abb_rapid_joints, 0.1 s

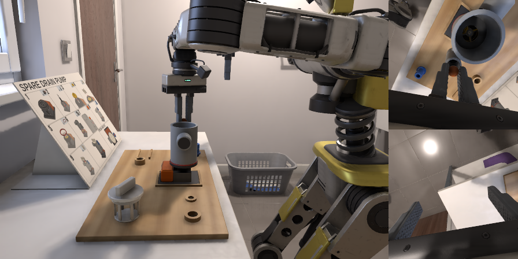R joints 10 104 8 125 -68 96 -144, 298 -358 1060, 0 0 -100, 0 100 0, 110. L joints 96 19 -93 97 95 -88 16, 420 27 964, 0 0 -100, 88 48 0, 16. Torso joints 399. Base. Camera 326 761 1130, 8 -96 -26, -100 -9 2
T_ROB_R: MoveAbsJ [10.3,103.9,7.6,125.2,-68.4,96.5,-143.9], vmax, fine, tool0;
T_ROB_R: g_MoveTo 110.0;
T_ROB_L: MoveAbsJ [95.8,19.5,-93.2,96.9,95.0,-88.1,15.6], vmax, fine, tool0;
T_ROB_L: g_MoveTo 15.8;
Set_torso [398.9];
Set_base [0.0,0.0,0.0];

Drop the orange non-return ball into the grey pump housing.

T_ROB_L: MoveAbsJ [94.9,19.5,-93.7,97.0,94.1,-87.4,15.7], vmax, fine, tool0;
T_ROB_L: g_MoveTo 0.2;
